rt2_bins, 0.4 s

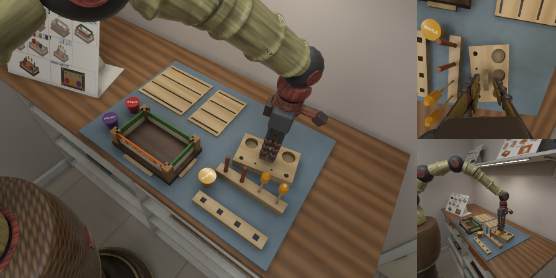R 738 -48 103, 0 0 -100, 81 58 0, 32. Base. Camera 358 -326 695, 32 52 -79, 87 -49 3

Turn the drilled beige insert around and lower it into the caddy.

0 127 128 117 128 129 128 255 128 128 128
